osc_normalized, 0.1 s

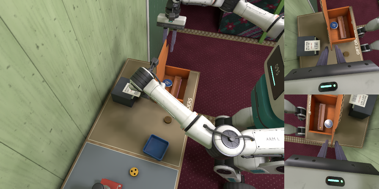R 573 -201 162, 2 21 -98, 100 -8 0, 28. L 597 86 144, -4 -45 -89, -100 8 0, 28. Base. Camera 494 585 842, 17 -56 -81, -97 -23 -4

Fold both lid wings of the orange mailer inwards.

[0.000, 0.000, 0.000, 0.000, 0.000, 0.000, 1.00, 0.000, 0.000, 0.000, -0.001, 0.004, -0.002, 1.00, 0.000, 0.000, 0.000]
